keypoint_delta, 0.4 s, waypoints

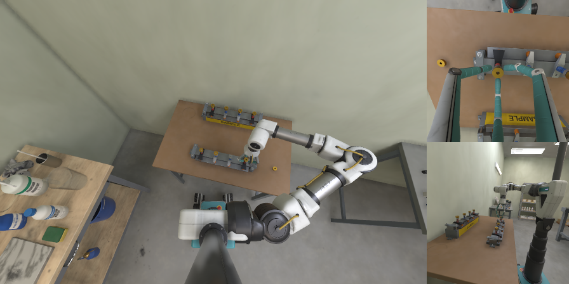R 199 924 299, 0 100 0, -76 0 64, 32, tips 0 -23 200, 19 11 200, -19 12 200. Base. Camera 1031, 0 91 41, 100 0 0

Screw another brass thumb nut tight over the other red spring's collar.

R500500500472500506528500493t500507500i495497500m506496500 B500500500
